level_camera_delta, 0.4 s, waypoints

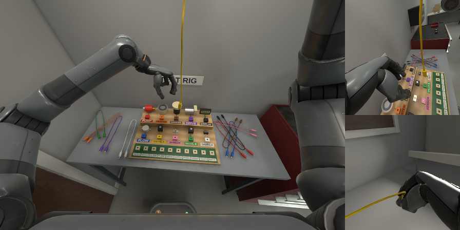R 23 -132 397, -53 43 74, -62 -78 1, 3, tips 17 36 123, 24 57 125, 6 53 125, -13 42 57. L -22 313 401, 20 94 -28, -81 0 -58, 37, tips 17 -20 124, 26 -73 125, 6 -73 125, -13 -41 67. Base. Head 0 49. Camera 639, 0 75 66, 100 0 0

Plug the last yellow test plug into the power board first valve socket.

R501501499500500500497t501514495i499491497m500494496r500500500 L527507471500501501499t500499500i500499501m500500500r500500500 B500500500 E499499
